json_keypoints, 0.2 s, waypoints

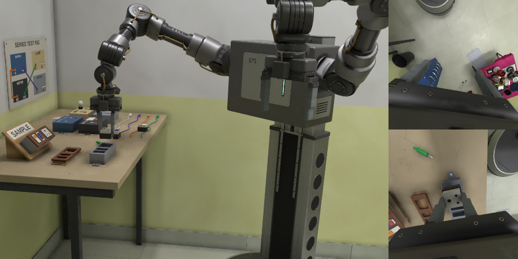R 494 -460 104, 0 0 -100, -68 74 0, 37. L 526 354 324, 0 0 -100, 0 100 0, 110. Base. Camera 1354 902 523, -68 -69 -25, -72 69 3
{"right": {"points": [494.2, -459.9, 223.9, 513.0, -481.2, 103.9, 474.5, -439.4, 103.9]}, "left": {"points": [526.1, 354.2, 443.7, 526.1, 419.1, 323.6, 526.1, 289.1, 323.7]}, "base": [0.0, 0.0, 0.000]}

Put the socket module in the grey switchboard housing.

{"right": {"points": [503.2, -452.4, 213.4, 509.4, -460.6, 93.5, 496.4, -445.4, 93.4]}, "left": {"points": [525.4, 353.0, 444.4, 525.4, 418.0, 324.4, 525.4, 288.0, 324.4]}, "base": [0.0, 0.0, -0.001]}
